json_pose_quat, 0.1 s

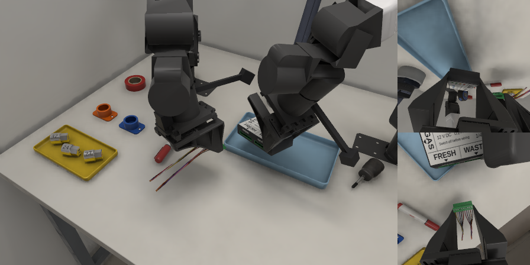R 333 -46 96, 2 24 -97, 42 88 23, 38. L 254 63 87, -17 -42 -89, 89 -45 4, 60. Camera 706 150 511, -63 -39 -68, -52 85 0
{"right": {"position": [0.333, -0.046, 0.096], "rotation": [0.019, -0.217, -0.969, -0.121], "gripper": 0.038}, "left": {"position": [0.254, 0.063, 0.087], "rotation": [0.137, 0.830, 0.507, -0.188], "gripper": 0.060}}

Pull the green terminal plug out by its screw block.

{"right": {"position": [0.331, -0.049, 0.098], "rotation": [0.016, -0.207, -0.971, -0.122], "gripper": 0.028}, "left": {"position": [0.267, 0.059, 0.077], "rotation": [0.161, 0.796, 0.549, -0.198], "gripper": 0.050}}
